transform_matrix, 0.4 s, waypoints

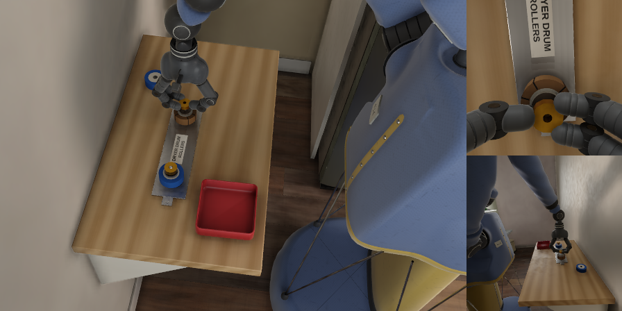R 605 -66 59, 0 0 -100, 99 -12 0, 15, tips 0 -19 157, 15 18 159, -15 18 158. Base. Camera 436 722 968, 3 -59 -81, -99 -13 6
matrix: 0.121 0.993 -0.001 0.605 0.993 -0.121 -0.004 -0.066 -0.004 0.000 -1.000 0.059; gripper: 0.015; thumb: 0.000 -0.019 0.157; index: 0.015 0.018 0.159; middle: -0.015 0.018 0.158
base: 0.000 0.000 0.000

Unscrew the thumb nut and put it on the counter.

matrix: 0.125 0.992 -0.002 0.604 0.992 -0.125 -0.003 -0.066 -0.003 -0.001 -1.000 0.069; gripper: 0.000; thumb: 0.000 0.000 0.146; index: 0.015 0.001 0.150; middle: -0.015 0.002 0.150
